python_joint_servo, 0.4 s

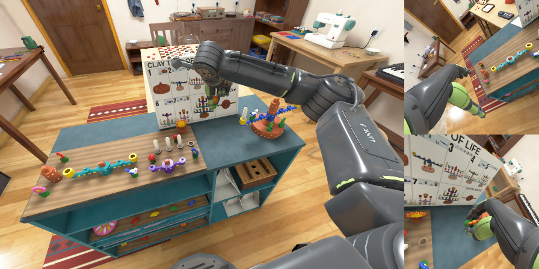R joints 92 37 -80 95 54 -103 89, 566 -214 196, 0 -1 -100, 77 -63 1, 16, tips 15 31 124, 24 61 125, 6 62 125, -10 43 56, -22 41 51. L joints 114 93 -83 123 87 -84 29, 377 398 266, 1 0 -100, -100 0 -1, 96, tips 15 12 123, 21 -106 124, 4 -106 125, -13 -107 122, -28 -104 102. Torso joints 345. Base. Camera 99 -23 536, 67 -21 -71, -30 -95 0
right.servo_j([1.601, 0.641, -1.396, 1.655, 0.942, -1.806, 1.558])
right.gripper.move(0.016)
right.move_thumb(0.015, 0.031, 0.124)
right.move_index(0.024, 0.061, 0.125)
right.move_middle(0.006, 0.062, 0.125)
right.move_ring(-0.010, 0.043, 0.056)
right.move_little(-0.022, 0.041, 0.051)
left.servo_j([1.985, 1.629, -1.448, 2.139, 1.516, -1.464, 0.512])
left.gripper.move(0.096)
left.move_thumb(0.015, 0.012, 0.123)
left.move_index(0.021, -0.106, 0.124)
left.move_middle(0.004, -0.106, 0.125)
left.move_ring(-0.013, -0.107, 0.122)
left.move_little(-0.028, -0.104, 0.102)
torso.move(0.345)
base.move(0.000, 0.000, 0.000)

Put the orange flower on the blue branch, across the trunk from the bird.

right.servo_j([1.615, 0.917, -1.365, 1.654, 0.967, -1.680, 1.312])
right.gripper.move(0.000)
right.move_thumb(0.015, 0.045, 0.120)
right.move_index(0.023, 0.055, 0.123)
right.move_middle(0.006, 0.054, 0.122)
right.move_ring(-0.010, 0.042, 0.056)
right.move_little(-0.021, 0.041, 0.051)
left.servo_j([1.986, 1.627, -1.447, 2.134, 1.518, -1.466, 0.509])
torso.move(0.343)
